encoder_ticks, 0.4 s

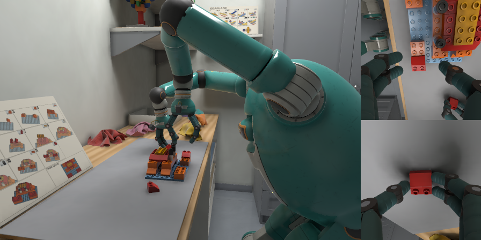R joints 111 69 -88 105 98 -89 90, 470 -239 34, -19 -16 -97, 85 -52 -8, 30, tips 0 -24 145, 12 23 147, -12 23 146. L joints 151 35 -107 109 -59 61 83, 381 -42 118, -2 1 -100, 99 -12 -2, 52, tips 0 35 145, 12 -34 147, -12 -34 146. Torso joints 363. Base. Camera 259 883 338, 14 -98 -16, -99 -14 1
3315,2833,1052,3238,3166,1033,3070,30,0,-24,145,12,23,147,-12,23,146,3768,2450,829,3291,1371,2744,2989,52,0,35,145,12,-34,147,-12,-34,146,363,0,0,2048

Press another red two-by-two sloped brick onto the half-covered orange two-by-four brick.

3377,2807,1085,3357,3129,974,2794,13,0,-14,143,12,15,145,-12,18,145,3702,2707,824,3412,1270,2810,2529,53,0,35,145,12,-35,147,-12,-35,146,366,0,0,2048
